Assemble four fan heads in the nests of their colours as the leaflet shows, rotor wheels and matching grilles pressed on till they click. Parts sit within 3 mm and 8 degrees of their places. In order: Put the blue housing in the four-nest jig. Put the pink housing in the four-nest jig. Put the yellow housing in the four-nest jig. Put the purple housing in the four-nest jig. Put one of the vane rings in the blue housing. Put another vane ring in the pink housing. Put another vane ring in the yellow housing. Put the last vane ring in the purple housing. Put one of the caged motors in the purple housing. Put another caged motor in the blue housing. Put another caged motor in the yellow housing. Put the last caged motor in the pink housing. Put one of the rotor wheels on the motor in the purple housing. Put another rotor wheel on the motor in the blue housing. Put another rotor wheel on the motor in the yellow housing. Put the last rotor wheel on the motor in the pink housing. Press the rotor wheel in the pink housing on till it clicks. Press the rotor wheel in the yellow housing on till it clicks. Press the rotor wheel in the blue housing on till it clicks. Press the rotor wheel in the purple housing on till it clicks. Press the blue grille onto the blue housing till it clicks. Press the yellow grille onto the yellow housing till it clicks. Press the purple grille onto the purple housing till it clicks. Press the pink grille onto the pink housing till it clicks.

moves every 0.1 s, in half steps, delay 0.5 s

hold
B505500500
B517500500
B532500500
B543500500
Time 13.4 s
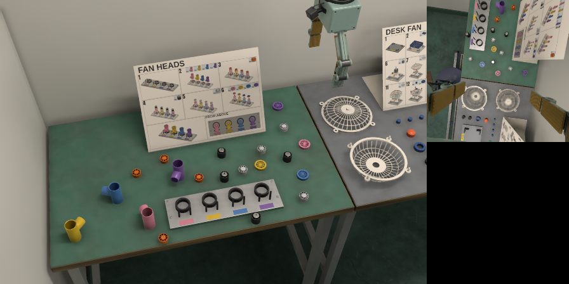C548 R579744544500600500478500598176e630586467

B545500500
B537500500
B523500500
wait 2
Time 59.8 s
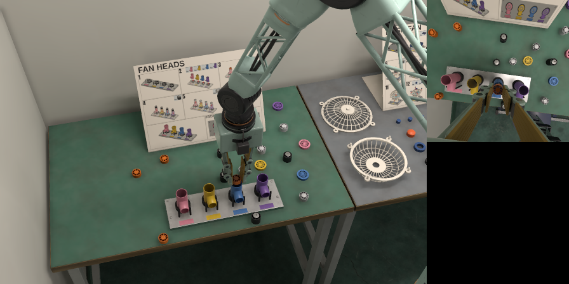C548 R514803487500600500598500522028e557613456

R500504500
hold
hold
R500500500500500500524
hold
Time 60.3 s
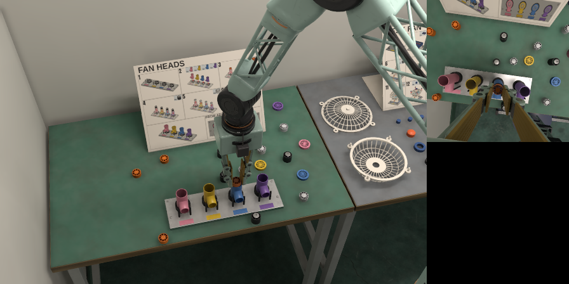C548 R514805487500600500598500522028e556615457

hold
hold
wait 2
R496494503
R488484504
R467480509
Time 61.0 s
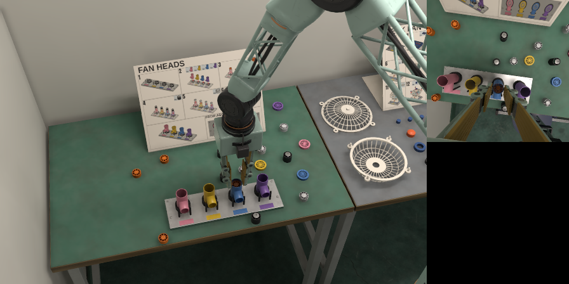C548 R514806487500600500598500522050e556615457

R434486519
R404496530
R382502535
R375508539
R371512541
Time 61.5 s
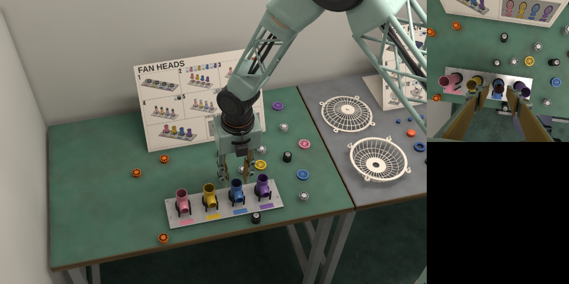C548 R512803488500600500598500521052e556614456

R373516539
R375518539
R375524539
R375528539
R380530536
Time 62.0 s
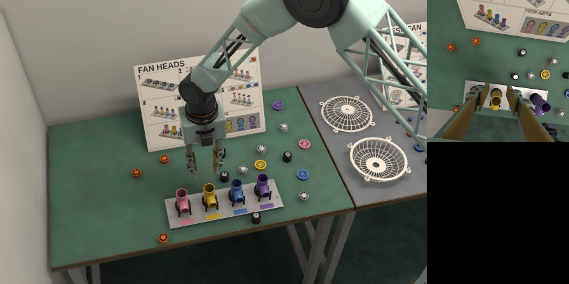C548 R483803496502600499598498521052e543629458

R394536534
R417540528
R442546520
R465542512
R485532505
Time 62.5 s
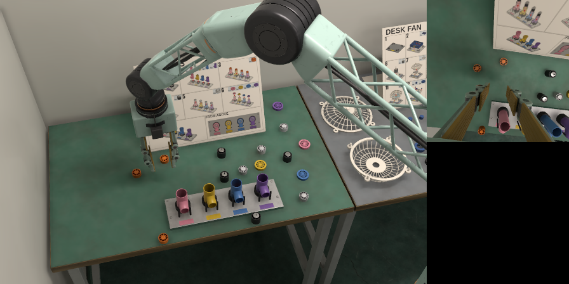C548 R449808507503600499598497522052e527656461

R496520501
hold
hold
hold
hold
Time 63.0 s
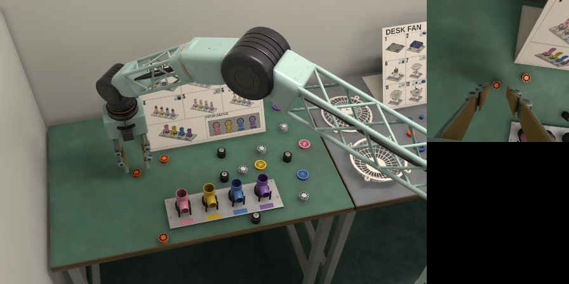C548 R432818512502600499598498521052e520675463

R498508500
R496516503
R498524500
R500524500
R498516500
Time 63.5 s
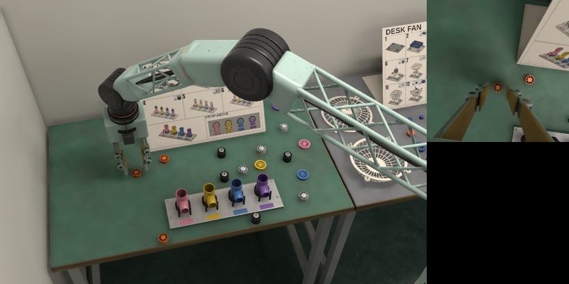C548 R432820512500600500598500522052e520674463

R498508500
R500504500
hold
hold
R500498500
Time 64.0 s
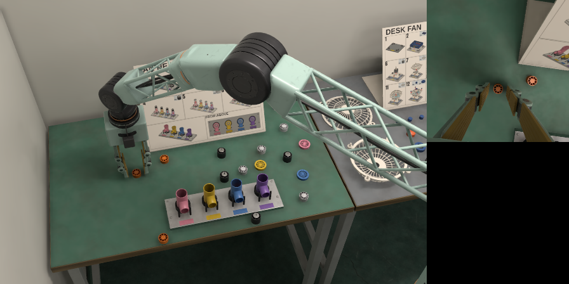C548 R432825512500600500598500522052e519678463

hold
hold
R500500500500500500471
hold
hold
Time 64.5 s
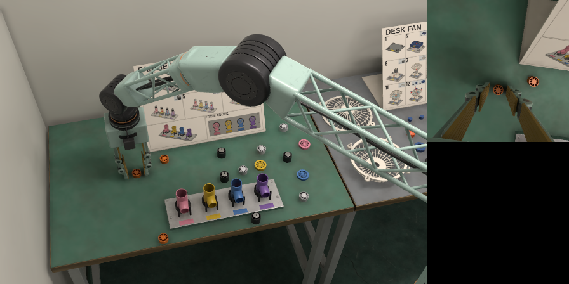C548 R432826512500600500598500522052e519678463

hold
hold
hold
R500494500
R500482500
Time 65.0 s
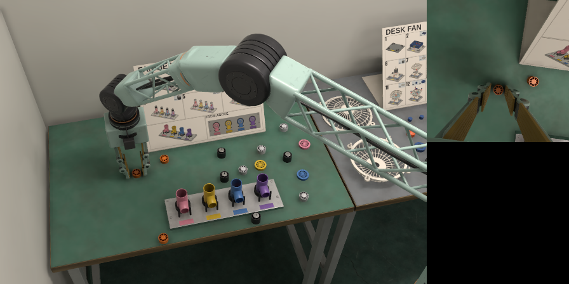C548 R432825512500600500598500522030e519678463

R505462495
R514440488
R532428472
R555424453
R571434438
R582446430
